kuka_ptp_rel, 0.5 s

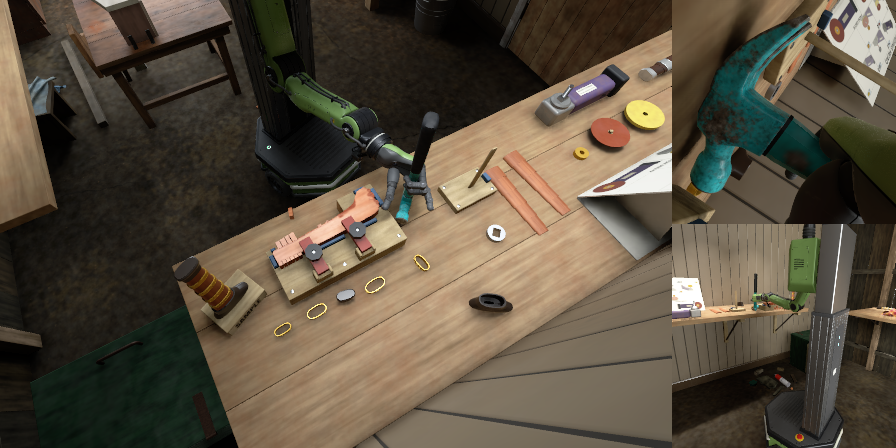R joints 26 15 76 -21 -75, 730 -346 915, 69 -71 -12, 71 70 -6, 60, tips 15 -7 124, 15 94 126, 6 44 75, -10 40 66. Torso joints 663. Base. Camera 876 -736 1623, -30 31 -90, 73 68 -1

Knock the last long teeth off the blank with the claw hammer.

GRIP(37.4)
SET_thumb({thumb_x 0.2, thumb_y 9.0, thumb_z 0.1})
SET_index({index_x 0.0, index_y -13.5, index_z 0.1})
SET_ring({ring_x 0.2, ring_y -0.1, ring_z 1.4})
